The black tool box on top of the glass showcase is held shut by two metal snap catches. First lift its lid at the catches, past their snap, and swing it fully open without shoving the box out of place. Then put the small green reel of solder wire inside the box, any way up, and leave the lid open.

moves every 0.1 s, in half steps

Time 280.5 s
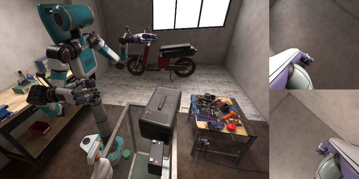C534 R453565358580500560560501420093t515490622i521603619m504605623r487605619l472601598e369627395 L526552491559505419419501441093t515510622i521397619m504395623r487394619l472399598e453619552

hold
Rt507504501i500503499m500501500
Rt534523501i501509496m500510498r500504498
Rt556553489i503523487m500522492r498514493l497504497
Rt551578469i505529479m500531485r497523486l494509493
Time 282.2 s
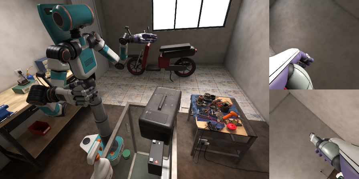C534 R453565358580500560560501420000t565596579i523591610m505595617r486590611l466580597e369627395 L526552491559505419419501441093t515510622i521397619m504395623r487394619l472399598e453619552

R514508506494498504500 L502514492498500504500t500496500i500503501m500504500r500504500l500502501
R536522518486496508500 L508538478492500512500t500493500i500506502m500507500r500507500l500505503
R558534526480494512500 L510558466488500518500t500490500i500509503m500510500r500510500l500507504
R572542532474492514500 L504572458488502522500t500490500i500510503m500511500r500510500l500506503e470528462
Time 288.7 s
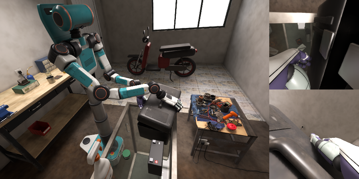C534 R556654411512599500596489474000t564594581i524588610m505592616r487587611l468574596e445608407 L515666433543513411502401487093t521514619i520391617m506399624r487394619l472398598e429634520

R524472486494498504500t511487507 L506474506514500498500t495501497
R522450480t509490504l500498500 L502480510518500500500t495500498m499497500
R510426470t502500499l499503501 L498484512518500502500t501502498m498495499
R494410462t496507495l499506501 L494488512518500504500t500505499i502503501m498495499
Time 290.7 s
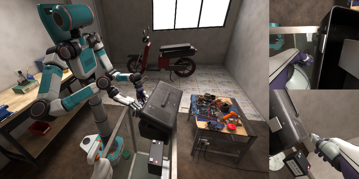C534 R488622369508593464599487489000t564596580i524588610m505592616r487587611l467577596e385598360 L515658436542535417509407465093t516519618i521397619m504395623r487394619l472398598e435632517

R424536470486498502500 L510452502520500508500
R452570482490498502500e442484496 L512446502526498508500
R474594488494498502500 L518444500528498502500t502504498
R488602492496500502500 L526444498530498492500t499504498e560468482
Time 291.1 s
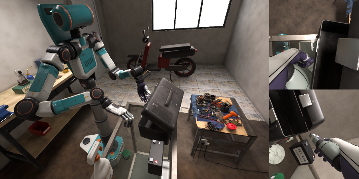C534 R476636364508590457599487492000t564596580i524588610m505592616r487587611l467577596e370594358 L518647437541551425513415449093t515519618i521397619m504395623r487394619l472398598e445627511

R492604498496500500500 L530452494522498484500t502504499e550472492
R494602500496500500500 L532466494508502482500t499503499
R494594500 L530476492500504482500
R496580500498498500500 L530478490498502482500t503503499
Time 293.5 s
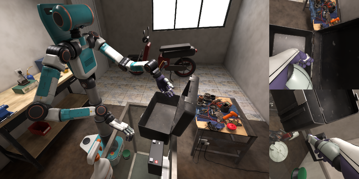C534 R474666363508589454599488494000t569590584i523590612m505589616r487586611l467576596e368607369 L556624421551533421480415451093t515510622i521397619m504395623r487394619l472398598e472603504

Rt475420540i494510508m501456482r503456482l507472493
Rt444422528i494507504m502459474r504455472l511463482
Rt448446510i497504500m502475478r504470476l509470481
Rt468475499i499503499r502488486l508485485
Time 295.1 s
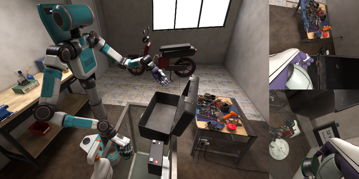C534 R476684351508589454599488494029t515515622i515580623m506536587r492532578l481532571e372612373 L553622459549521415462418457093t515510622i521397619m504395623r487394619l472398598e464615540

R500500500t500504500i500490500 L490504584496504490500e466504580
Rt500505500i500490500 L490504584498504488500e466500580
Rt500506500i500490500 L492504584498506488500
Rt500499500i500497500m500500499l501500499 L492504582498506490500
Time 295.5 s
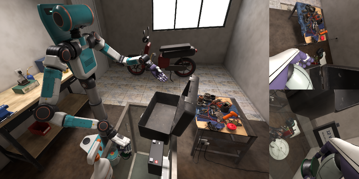C534 R476684351508589454599488494023t514517623i515573623m506536587r492532578l481532571e372613373 L551623478547515413453421461093t515510622i521397619m504395623r487394619l472398598e456615558

Rt501507498i501491499m500499497r500499497l501499497 L492504576498506490500
Rt502516496i502485497m500498496r500499496l502499496 L492504566498504492500
Rt502512497i501490498m500498496r500499496 L494502544498502494500
Rt501507499i500498500m500498496r500499496l502500496
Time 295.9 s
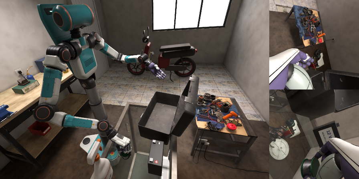C534 R476684351508589454599488494020t515517622i515570623m506534583r492531574l482531567e372613373 L549624490545512412448423463093t515510622i521397619m504395623r487394619l472398598e449612570

Rt501507499i500497500m500498496r500499496l502500496 L500500502
Rt501509498i501493499m501499496r500499496
Rm501499496r500499496l501499496
Rt501514498i501487498m500499496r500499496l501499496
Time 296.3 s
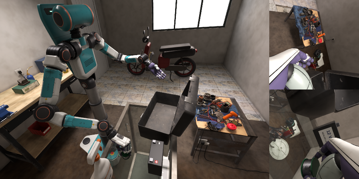C534 R476684351508589454599488494020t515517622i515571623m507533578r492529570l483531562e372613373 L550624490545512412448423463093t515510622i521397619m504395623r487394619l472398598e449612570

R498490500m500499496r500499496
R500478500t501516497i501486498m500499496r500499496l500500497
R500458500t501517497i502486498m500499496r500499496
R500440500t501518496i502485498m500500497l500501498
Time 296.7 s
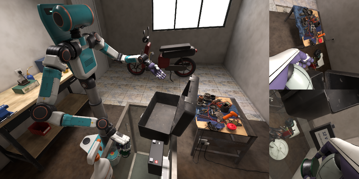C534 R476678351508589454599488494019t515517622i515570623m507532573r492528566l483530558e371610371 L550624490545512412448423463093t515510622i521397619m504395623r487394619l472398598e449612570

R500428500t501520495i502484497m500500497r499500497
R500422500t501522495i502482496e494454464
R500442500t501521495m500501498e498464472
R500474500r500501498e500484488
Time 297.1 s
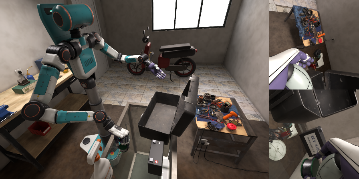C534 R476665351508589454599488494018t515517622i515568623m507532570r492528564l483531557e369602364 L550624490545512412448423463093t515510622i521397619m504395623r487394619l472398598e449612570

hold
hold
R500496502500502500500
R506470508500508500500
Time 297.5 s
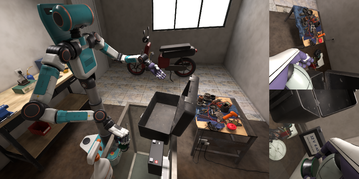C534 R476664351508589454599488493019t515517622i515569623m507533570r492529564l483531557e370602364 L550624490545512412448423463093t515510622i521397619m504395623r487394619l472398598e449612570

R516440514502514500500
R526420520504520502500
R532414528506526502500
R546424540506530502500
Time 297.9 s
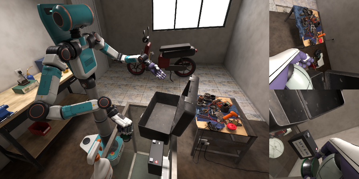C534 R482646356499590457596489475019t515517622i515569623m507533570r492529564l483531557e376603364 L550624490545512412448423463093t515510622i521397619m504395623r487394619l472398598e449612570

R560444554506532502500
R572468564506532500500
R576488568506532500500
R576496570506530502500
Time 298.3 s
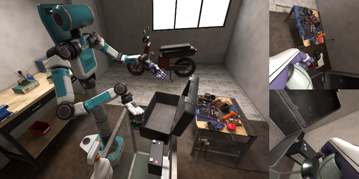C534 R498641371488592463587491451019t515517622i515569623m507533570r492529564l483531557e401615376 L550624490545512412448423463093t515510622i521397619m504395623r487394619l472398598e449612570

R576496570506530502500e616514574
R576498570506530500500e610502574
R576500570506530500500
R576502568506530500500
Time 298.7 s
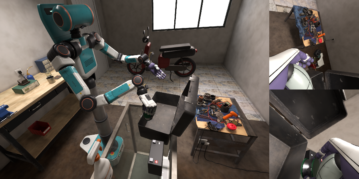C534 R515641386480594472573495432019t515517622i515569623m507533570r492529564l483531557e426616394 L550624490545512412448423463093t515510622i521397619m504395623r487394619l472398598e449612570

R572512566506528500500
R558542552504524500500
R540570536504518500500
R520590518502510500500
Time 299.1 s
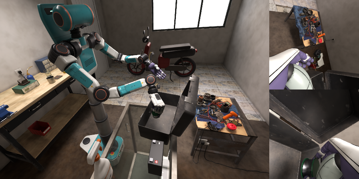C534 R527652397474594479560498420019t515517622i515569623m507533570r492529564l483531557e442612410 L550624490545512412448423463093t515510622i521397619m504395623r487394619l472398598e449612570

R504600504
R498604498500500498500
R496600498502500498500
R496580498
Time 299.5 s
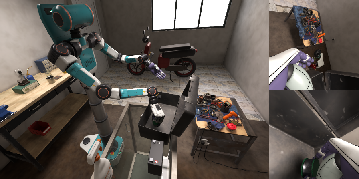C534 R527674397474594479559498419019t515517622i515569623m507533570r492529564l483531557e443612416 L550624490545512412448423463093t515510622i521397619m504395623r487394619l472398598e449612570

R498558498
R500540498
R498528500500502500500
R498514500
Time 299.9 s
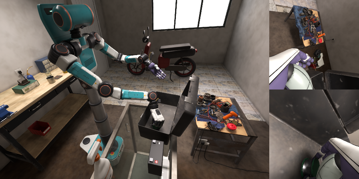C534 R527682397474594479559498419019t515517622i515569623m507533570r492529564l483531557e446610420 L550624490545512412448423463093t515510622i521397619m504395623r487394619l472398598e449612570

R500504500
hold
hold
Rt500515497i502488498
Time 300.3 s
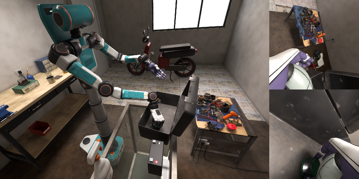C534 R527683397474594479559498419019t515517622i515568623m507533570r492529564l483531557e447610421 L550624490545512412448423463093t515510622i521397619m504395623r487394619l472398598e449612570

R498500500t500505499i501496499r500500499
Rt500499500i500499500r500500499
Ri499500500r499500500
Ri500501500r499500500
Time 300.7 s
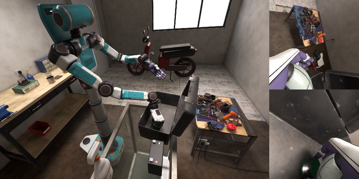C534 R527683397474594479559498419022t515515622i515570623m507533570r492529564l483531557e446610421 L550624490545512412448423463093t515510622i521397619m504395623r487394619l472398598e449612570

Rt501500500r500500499
Rt500498500i500502500r500500499
Rt500494499i500510500m500500504r500500503l500500504
Rt500491499i500513500m500501505r500501506l500500505
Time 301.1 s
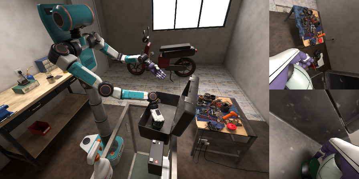C534 R527683397474594479559498419026t515512622i515573623m507533571r492529565l483531557e446610420 L550624490545512412448423463093t515510622i521397619m504395623r487394619l472398598e449612570

Rt500491500i500515500m499502511l500500506
Ri500511499m499502509r499502509l500501508
Rt500498500m499503508l500501505
Rt500501500m500502506r499501506l500502504
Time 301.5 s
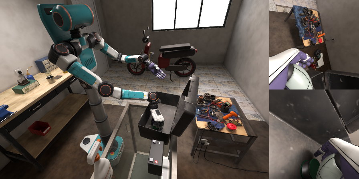C534 R527683397474594479559498419044t515504622i515590622m506535583r491531576l482532566e446610420 L550624490545512412448423463093t515510622i521397619m504395623r487394619l472398598e449612570

Rm500501503r500501503l500501502
R500494500m500501502l500500504
R500468500m500500502
R498440500
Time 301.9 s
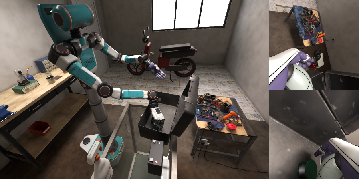C534 R527678397474594479559498419043t515505622i515590622m506536586r491531578l482532570e445611419 L550624490545512412448423463093t515510622i521397619m504395623r487394619l472398598e449612570

R498418498e482510466
R500404500e490500468
R500400500500498500500e496496474
R496400500e498494476
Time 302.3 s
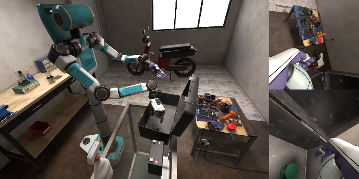C534 R527660397475595479559498419043t515505622i515590622m506536587r491532578l482532570e442612413 L550624490545512412448423463093t515510622i521397619m504395623r487394619l472398598e449612570

R484402498498492500500
R470406496496484500500
R450424494496476500500
R436440492494470500500
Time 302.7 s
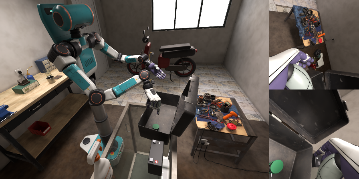C534 R519638396480594473570495429043t515505622i515590622m506536587r491532578l482532570e436614404 L550624490545512412448423463093t515510622i521397619m504395623r487394619l472398598e449612570

R430452490492466502500
R432458492492466502500
R440466494494470500500
R452474494496476500500e454500454
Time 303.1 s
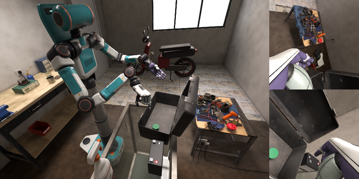C534 R506630394487593465584492446043t515505622i515590622m506536587r491532578l482532570e422618392 L550624490545512412448423463093t515510622i521397619m504395623r487394619l472398598e449612570

R472484496498486500500
hold
hold
hold
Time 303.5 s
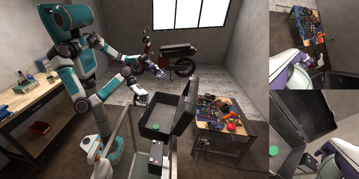C534 R503628394489592463587491452043t515505622i515590622m506536587r491532578l482532570e419617388 L550624490545512412448423463093t515510622i521397619m504395623r487394619l472398598e449612570

hold
hold
hold
hold
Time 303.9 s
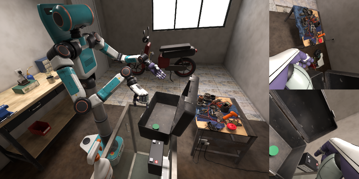C534 R503628394489592463587491452043t515505622i515590622m506536587r491532578l482532570e419617389 L550624490545512412448423463093t515510622i521397619m504395623r487394619l472398598e449612570

hold
hold
hold
hold
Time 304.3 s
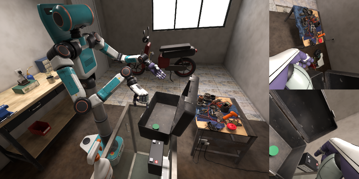C534 R503628394489592463587491452043t515505622i515590622m506536587r491532578l482532570e419617389 L550624490545512412448423463093t515510622i521397619m504395623r487394619l472398598e449612570

done
